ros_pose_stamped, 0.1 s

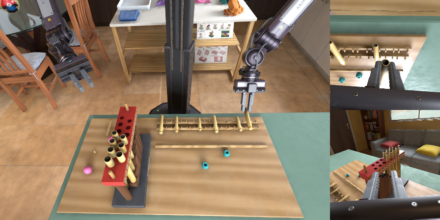R 528 -114 290, 49 85 -17, 86 -50 -1, 23. L 261 422 85, 48 17 -86, -28 96 4, 14. Base. Camera 831 310 662, -59 -28 -76, -37 93 -5
right_pose: {position: {x: 0.5280, y: -0.1137, z: 0.2896}, orientation: {x: -0.665, y: -0.380, z: -0.556, w: 0.322}}
right_gripper: {position: 0.0225}
left_pose: {position: {x: 0.2608, y: 0.4216, z: 0.0854}, orientation: {x: -0.131, y: 0.956, z: 0.054, w: 0.258}}
left_gripper: {position: 0.0139}
base: {forward: 0.0000, left: 0.0000, turn_left: 0.000}

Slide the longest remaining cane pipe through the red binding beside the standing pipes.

right_pose: {position: {x: 0.5281, y: -0.1142, z: 0.2894}, orientation: {x: -0.665, y: -0.380, z: -0.556, w: 0.322}}
left_pose: {position: {x: 0.2967, y: 0.4011, z: 0.1305}, orientation: {x: -0.003, y: 0.960, z: 0.077, w: 0.271}}
left_gripper: {position: 0.0005}
base: {forward: -0.0001, left: -0.0001, turn_left: 0.000}
